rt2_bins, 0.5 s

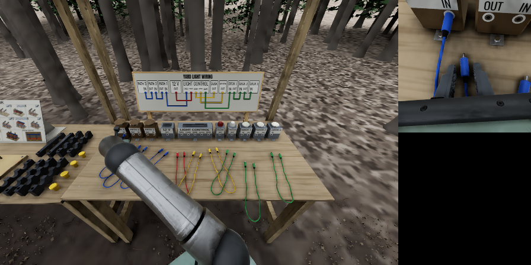R 832 141 16, 66 -26 -71, -37 -93 0, 26. Head -33 39. Camera 5 104 665, 65 -42 -63, -54 -84 0

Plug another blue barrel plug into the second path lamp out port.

0 128 128 128 128 128 128 254 128 128
